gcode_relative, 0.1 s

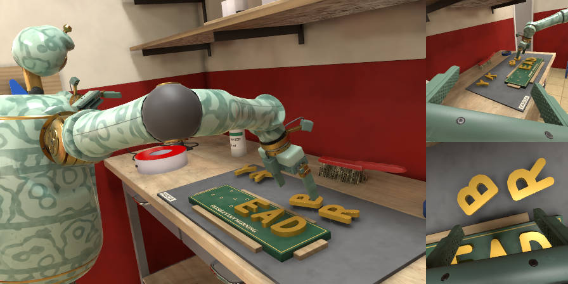R 469 -508 92, 37 -8 -93, -23 -97 -1, 107. L 358 187 309, 39 -92 -7, -86 -34 -37, 110. Base. Camera -197 -998 420, 63 74 -23, 73 -67 -12

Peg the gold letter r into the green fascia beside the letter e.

T1 G91 G1 X6.0 Y-13.2 Z-0.4 A-0.1 B0.2 C7.2 S106.6
